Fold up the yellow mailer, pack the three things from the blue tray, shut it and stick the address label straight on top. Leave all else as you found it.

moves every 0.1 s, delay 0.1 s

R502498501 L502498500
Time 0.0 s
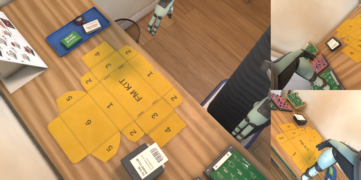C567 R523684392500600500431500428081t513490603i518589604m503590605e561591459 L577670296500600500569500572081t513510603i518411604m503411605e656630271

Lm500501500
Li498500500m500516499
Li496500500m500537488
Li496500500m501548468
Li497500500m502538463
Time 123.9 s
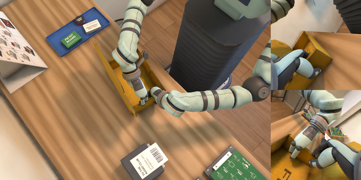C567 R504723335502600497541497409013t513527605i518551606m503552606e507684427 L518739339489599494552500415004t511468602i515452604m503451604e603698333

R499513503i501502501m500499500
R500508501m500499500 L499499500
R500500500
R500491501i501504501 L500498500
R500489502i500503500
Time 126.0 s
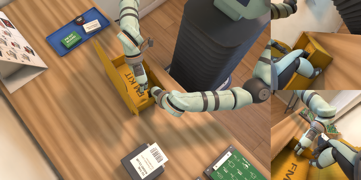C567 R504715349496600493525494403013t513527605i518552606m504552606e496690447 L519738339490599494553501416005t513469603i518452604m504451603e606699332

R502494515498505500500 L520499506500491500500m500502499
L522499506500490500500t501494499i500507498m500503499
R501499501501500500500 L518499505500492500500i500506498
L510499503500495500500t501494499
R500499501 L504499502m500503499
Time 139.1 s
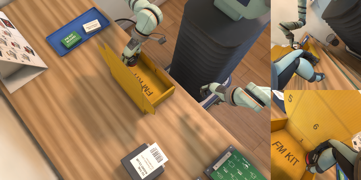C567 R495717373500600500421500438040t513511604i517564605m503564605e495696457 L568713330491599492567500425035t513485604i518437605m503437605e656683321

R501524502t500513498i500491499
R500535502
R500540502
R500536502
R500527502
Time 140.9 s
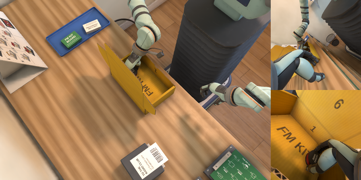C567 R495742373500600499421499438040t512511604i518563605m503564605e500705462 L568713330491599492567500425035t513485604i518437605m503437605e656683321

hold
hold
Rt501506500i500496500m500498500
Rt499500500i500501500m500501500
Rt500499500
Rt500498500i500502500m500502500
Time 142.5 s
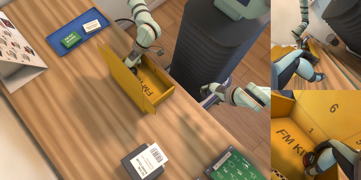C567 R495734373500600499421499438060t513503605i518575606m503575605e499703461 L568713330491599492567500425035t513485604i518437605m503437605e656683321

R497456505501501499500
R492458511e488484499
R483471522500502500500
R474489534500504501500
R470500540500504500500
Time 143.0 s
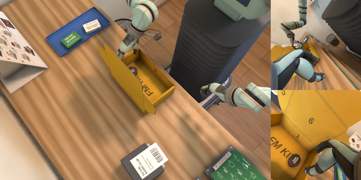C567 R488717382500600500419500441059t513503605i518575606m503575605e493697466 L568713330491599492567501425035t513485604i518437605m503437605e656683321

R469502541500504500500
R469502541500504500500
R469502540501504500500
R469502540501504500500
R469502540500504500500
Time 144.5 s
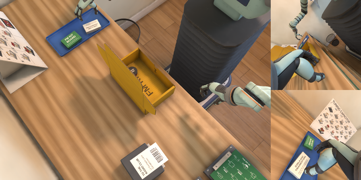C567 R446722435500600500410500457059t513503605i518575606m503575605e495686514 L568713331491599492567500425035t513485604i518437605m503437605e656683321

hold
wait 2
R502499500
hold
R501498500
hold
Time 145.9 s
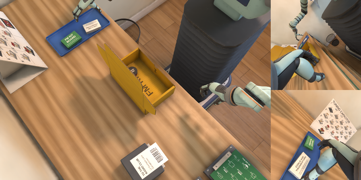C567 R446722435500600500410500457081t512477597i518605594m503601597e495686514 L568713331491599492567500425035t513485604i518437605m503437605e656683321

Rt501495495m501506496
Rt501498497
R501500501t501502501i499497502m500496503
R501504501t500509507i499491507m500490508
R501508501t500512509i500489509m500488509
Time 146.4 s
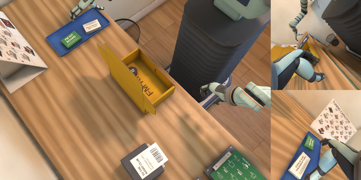C567 R446722435500600500410500457081t513470591i518608591m504609593e496686514 L568713331491599492567500425035t513485604i518437605m503437605e656683321

R501510500i500489508m500488508
R500511500t500506504i500489507m500492505
R500513501t500503502i500494504m500495503
R501515501500499500500t500504502i500495503m500496503
R501516501t500505503m500497502
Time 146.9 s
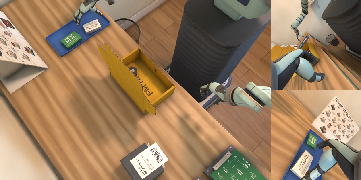C567 R446730435500600500410500456081t513482600i518594602m504595602e497690514 L568713331491599492567500425035t513485604i518437605m503437605e656683321

R500515501t500500499i500495502m500497501
R500512501t500496497i500499500m500499500
R501510501t500502501
R501509500500499500500t501503502
R501508501t500504502
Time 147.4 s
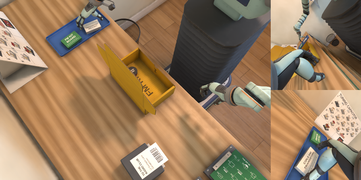C567 R446737435501600500410501456081t513483600i518591603m504592604e499694513 L568713331491599492567500425035t513485604i518437605m503437605e656683321

R501506501
R501504500
R501504500
R501504501
hold
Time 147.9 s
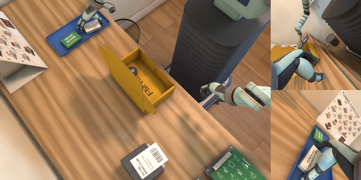C567 R446741435501600500411501455081t513487602i518591603m504592604e500695513 L568713331491599492567500425035t513485604i518437605m503437605e656683321

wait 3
Rt500503501i500499501m500497501
Rt500504502i500497502m500495501
Ri500496502
Rt500503502i500495502
Rt500503501i500496501
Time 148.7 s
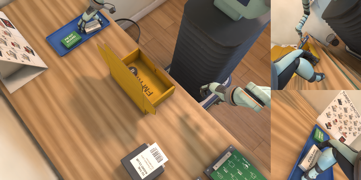C567 R446742435500600500411500455081t513490603i518589604m504589604e500695513 L568713331491599492567500425035t513485604i518437605m503437605e656683321

Rt500503501i500496501m500493501
Rt500505501i500495500
Rt500501500i500495500m500493501
Rt500499500i500501500m500494501
Ri500502500m500494500
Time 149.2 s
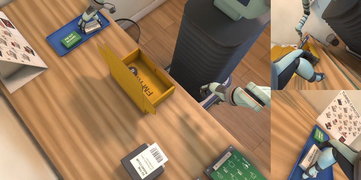C567 R446741435500600500411500455078t513493604i518582605m504585605e500695513 L568713331491599492567500425035t513485604i518437605m503437605e656683321

hold
Rm500495500
Rm500494500
hold
Rt500504501i500499500m500499500
Rt500509502i500496501m500499501
Rt500514503i500493502m500497501
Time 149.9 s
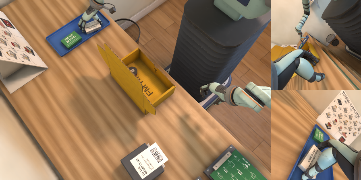C567 R446742435500600500411500455078t513492604i518584605m504580605e500695513 L568713331491599492567500425035t513485604i518437605m503437605e656683321

Rt500515503i500492502m500495501
R500500500t500512502m500494500
Ri500492501m500493500
hold
hold
R501498501
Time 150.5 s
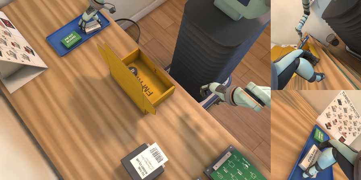C567 R446741435500600500411500455073t513495605i518581606m504580605e500695513 L568713331491599492567500425035t513485604i518437605m503437605e656683321

R501489501
R500477500
R501466500
R503459498
R509459490
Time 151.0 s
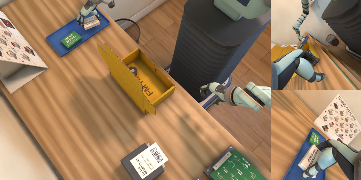C567 R446728435500600500411500455072t513495605i518581606m504580605e497689514 L568713331491599492567500425035t513485604i518437605m503437605e656683321

R516465481500499500500
R524477471500497500500
R530489463500497500500
R533496460500497500500
R533498460500497500500t499511502i500494501
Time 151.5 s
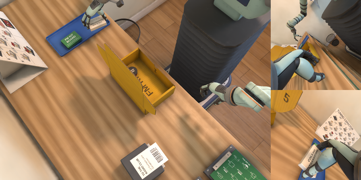C567 R460718418500600500413500451072t513495605i518581606m504580605e491689502 L568713331491599492567500425035t513485604i518437605m503437605e656683321

R533498460499497500500
R534497460499496500500
R533497461500496500500
R533498461500497499500
R533498460499497499500e506510456
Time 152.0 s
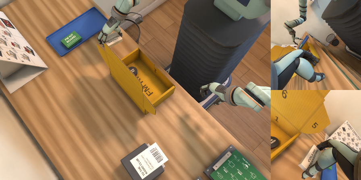C567 R478718395500600500416500446073t513495605i518581606m504580605e490694479 L568713331491599492567500425035t513485604i518437605m503437605e656683321

R532498461499497500500
R533497461500497500500
R533497461500497500500
R533498461499496500500
R532498463499496500500
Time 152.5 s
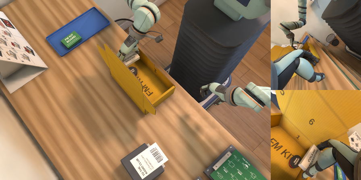C567 R496717372500600500419500441073t513495605i518581606m504580605e496697455 L568713330491599492567500425035t513485604i518437605m503437605e656683321

R527498468
R520498476499498500500
R511498488
hold
hold
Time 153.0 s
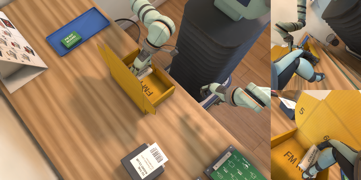C567 R505717361500600500421500439073t513495605i518581606m504580605e501696444 L568713330491599492567500425035t513485604i518437605m503437605e656683321

hold
hold
hold
R500498502
hold
hold
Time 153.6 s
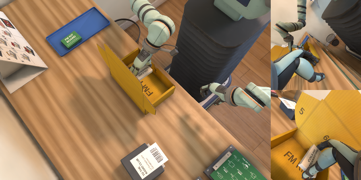C567 R504717361500600500421500439073t513495605i518581606m504580605e501696444 L568713330491599492567500425035t513485604i518437605m503437605e656683321

hold
R500511502500499500500
R500524501
R500534501500499500500
R500540501
R500535501
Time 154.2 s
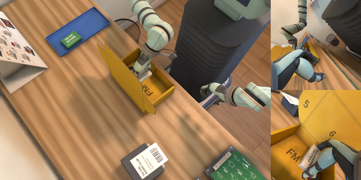C567 R504730361500600500422500438073t513495605i518581606m504580605e503701447 L568713330491599492567500425035t513485604i518437605m503437605e656683321

R500527502e502505504
R500518502
R500511502
R500505502
Rt501511502i499494501
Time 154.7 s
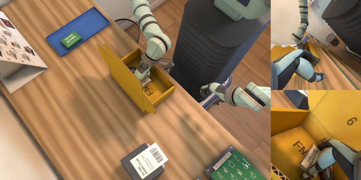C567 R504742361500600500422500437073t513495605i518581606m504580605e504703449 L568713330491599492567500425035t513485604i518437605m503437605e656683321

hold
R500501501
R500499501
hold
hold
hold
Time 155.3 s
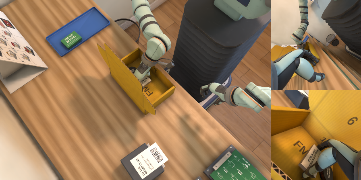C567 R504742361500600500422500437073t513495605i517581606m504580605e504703449 L568713330491599492567500425035t513485604i518437605m503437605e656683321

hold
R500498501
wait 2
Rt500510502
Rt500505501i500497500m500497500
Rt500499500i500501500m500501500
hold
Rt500499500i500502500m500502500
Rt500499500i500502500m500502500
R500499502t500498499i500503499m500503500
Rt500496498i500505498m500508500
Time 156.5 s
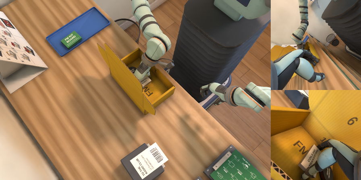C567 R504742361500600500422500437079t513492604i517585606m504583605e504703449 L568713330491599492567500425035t513485604i518437605m503437605e656683321

Ri500505498m500507500
Ri501506498
Rt499500500i501506498
R500491501i500503499
R500480501
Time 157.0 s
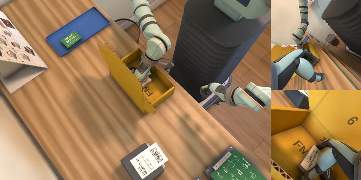C567 R504741361500600500422500437081t513489602i518590604m503590605e504702449 L568713330491599492567500425035t513485604i518437605m503437605e656683321

R501468501t500501501i500499501
R501459502
R497456507e491487496
R491459514
R484473525500499500500
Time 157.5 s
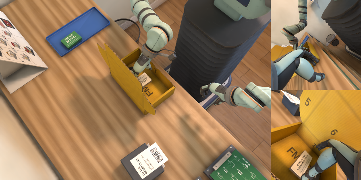C567 R503722363500600500422500437081t513489603i518589604m503590605e500697448 L568713330491599492567500425035t513485604i518437605m503437605e656683321

R477491537
R473502544501499500500
R472504545501499500500
R472505544500499500500
R472505544500499500500
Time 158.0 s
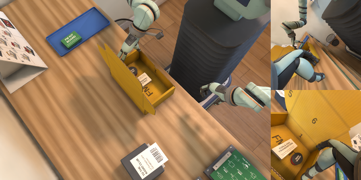C567 R490719384500600500423500436081t513490603i518589604m503590605e493698472 L568713331491599492567500425035t513485604i518437605m503437605e656683321

R469504541500499500500
R464503537501498500500
R459502531
R455501523500499500500
R452500517500499500500
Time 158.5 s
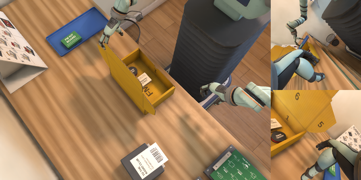C567 R470722403500600500425500434081t513490603i518589604m503590605e491693493 L568713331491599492567500425035t513485604i518437605m503437605e656683321

R451498515500499500500
R451498514500499500500
R451498514500499501500
R451499514500499501500
R451499514500499501500
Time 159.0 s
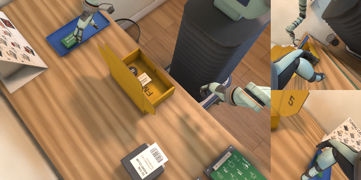C567 R442722411501600500427501432081t513490603i518589604m503590605e488687494 L568713331491599492567500425035t513485604i518437605m503437605e656683321

R457499512500499501500
R466499510500499501500
R479498506
R492498502
hold
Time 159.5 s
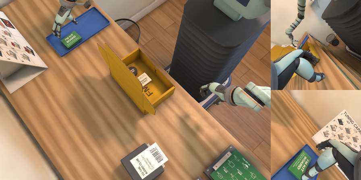C567 R423722417501600500428500431081t513490603i518589604m503590605e486684490 L568713331491599492567500425035t513485604i518437605m503437605e656683321

hold
hold
hold
hold
R502499499
hold
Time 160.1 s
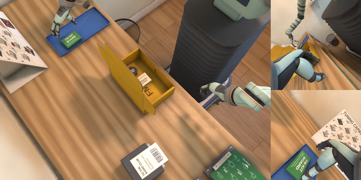C567 R423722416500600500428500431081t513490603i518589604m503590605e486685489 L568713331491599492567500425035t513485604i518437605m503437605e656683321

hold
R501499501t500499500i500501500
R501508501t500495498i500504498m500504498
R502519500
R502527500500499500500t500496498
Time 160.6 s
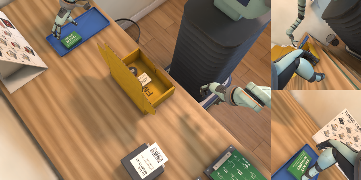C567 R423726416500600500428500431081t512486602i518591604m503592604e487687489 L568713331491599492567500425035t513485604i518437605m503437605e656683321

R502530500
R502526500
R502520500
R501515501
R501511501t500501500
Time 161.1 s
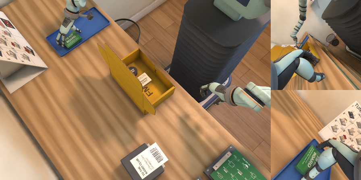C567 R424740416500600500429500430081t513485601i518590604m503594603e489692487 L568713331491599492567500425035t513485604i518437605m503437605e656683321

R501505501
hold
hold
Rt500502501i500496501m500497501
Rt500504502i500494501m500495502
Rt500504502i500494501m500495502
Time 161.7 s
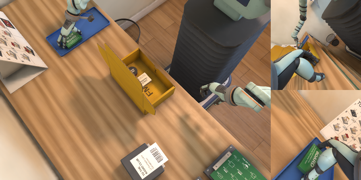C567 R424742416500600500429500430081t512486602i518587605m503593603e490693487 L568713331491599492567500425035t513485604i518437605m503437605e656683321

Rt501500500i500501499m500495501
Rm500495501
hold
Rt500501500
Rm500494500
hold
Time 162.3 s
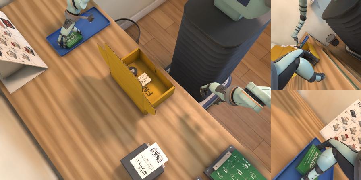C567 R424742416500600500429500430081t513485601i518585606m503588605e490693487 L568713331491599492567500425035t513485604i518437605m503437605e656683321

Rm500494500
Rm500493501
Rm500493501
hold
Rm500494500
Rm500494500
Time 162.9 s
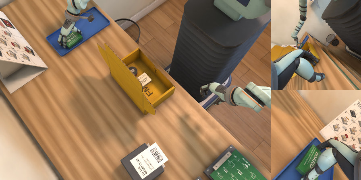C567 R424742416500600500429500430081t513485601i518585606m504580605e490693487 L568713331491599492567500425035t513485604i518437605m503437605e656683321

hold
Rm500494501
Rt500502501i500502500m500499501
Rt500507502i500498501m500497501
Rt500511503i500495501m500496500
Rt499512503i500494502m500494500
Ri500494501m500492500
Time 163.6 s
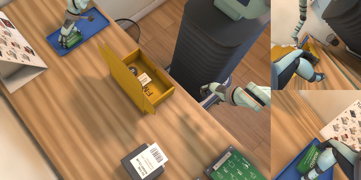C567 R424741416500600500429500430080t514489603i518583606m503580605e490693487 L568713331491599492567500425035t513485604i518437605m503437605e656683321

hold
hold
R500489500i500497501m500493500
R501476500
R501464500i500496501m500491500
R505458500
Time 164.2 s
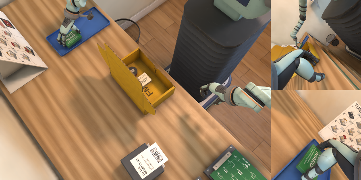C567 R424735416500600500429500430080t513490603i518584606m503580605e488689488 L568713331491599492567500425035t513485604i518437605m503437605e656683321

R515457498
R525461495500501500500
R537472491
R547483488500501499500
R551488488500501499500
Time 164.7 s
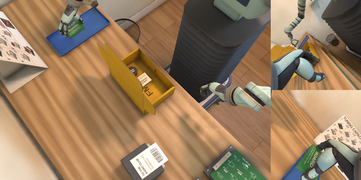C567 R437716413499600500428500431079t513490603i518583606m503580605e487684494 L568713331491599492567500425035t513485604i518437605m503437605e656683321

R553490488500501499500t498508502i500495501
R553491487500501499500
R553491486500501499500
R551491484500501499500
R550493481500501499500
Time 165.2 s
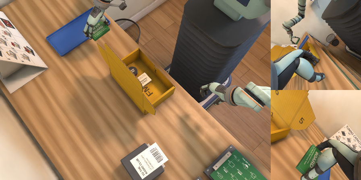C567 R465712405500600500426500433080t512488602i518581606m503580605e487685492 L568713331491599492567500425035t513485604i518437605m503437605e656683321

R546496473500501499500
R541500466500501500500e501511457
R536503461500501500500
R532504458499501499500
R531504457499501499500
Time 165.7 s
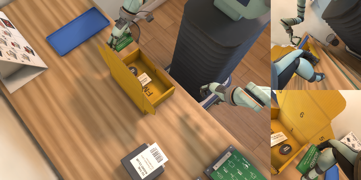C567 R487712387500600501424500435080t512488602i518581606m503580605e488689469 L568713330491599492567500425035t513485604i518437605m503437605e656683321

R532504458500501500500
R532504459500501500500
R531505459499501500500t500510502i500497501m501492500
R530505458499501500500
R529504459499501500500
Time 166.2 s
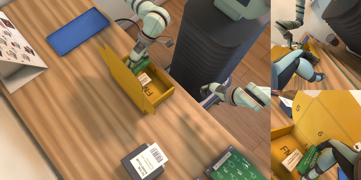C567 R504715363500600501423501436080t512489603i518582606m503580605e498690443 L568713330491599492567500425035t513485604i518437605m503437605e656683321

R525503466499501500500t500508501i499494501
R520502475
R510501488
R503499498
hold
